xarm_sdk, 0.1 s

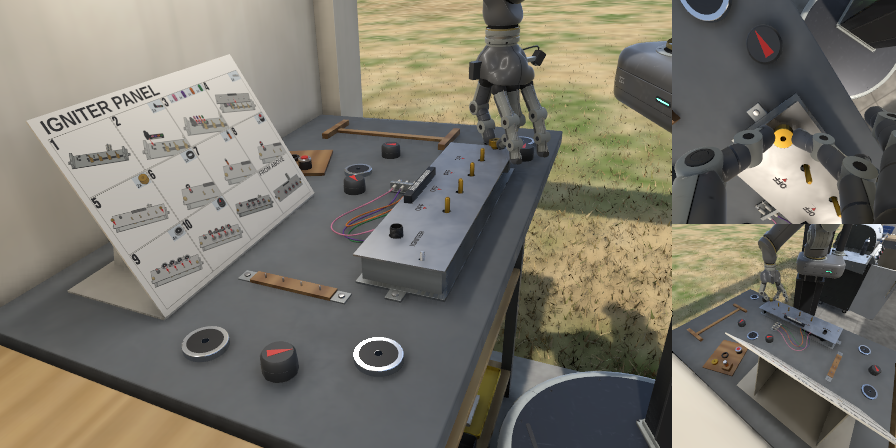R 299 -232 73, 0 0 -100, -44 90 0, 16, tips 0 -22 174, 30 94 176, 0 18 176, -30 94 176. Base. Camera 538 795 428, 8 -89 -46, -100 -5 -8
arm.set_servo_cartesian([298.9, -231.6, 73.4, 179.9, -0.2, -154.2])
arm.set_gripper_position(91)
arm.move_thumb(0.0, -21.8, 174.5)
arm.move_index(30.3, 94.1, 175.8)
arm.move_middle(0.0, 17.7, 176.3)
arm.move_ring(-30.3, 94.3, 176.4)
base.move(0.0, 0.0, 0.0)

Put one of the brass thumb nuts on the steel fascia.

arm.set_servo_cartesian([298.7, -230.7, 72.3, 179.9, -0.2, -180.7])
arm.set_gripper_position(10)
arm.move_thumb(0.0, 3.6, 162.7)
arm.move_middle(0.0, -19.3, 156.4)
